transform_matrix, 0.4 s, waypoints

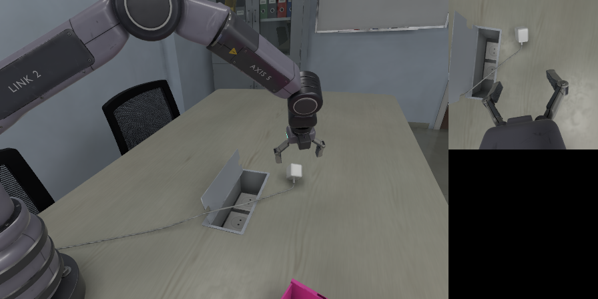R 612 -3 917, 27 36 -89, 91 -40 12, 81. Camera 256 -450 1237, 32 83 -46, 92 -39 -7
matrix: 0.311 0.910 0.273 0.612 0.843 -0.397 0.363 -0.003 0.439 0.118 -0.891 0.917; gripper: 0.081

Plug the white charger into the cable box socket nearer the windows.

matrix: 0.378 0.830 0.409 0.657 0.556 -0.557 0.616 0.042 0.740 -0.006 -0.673 0.845; gripper: 0.072
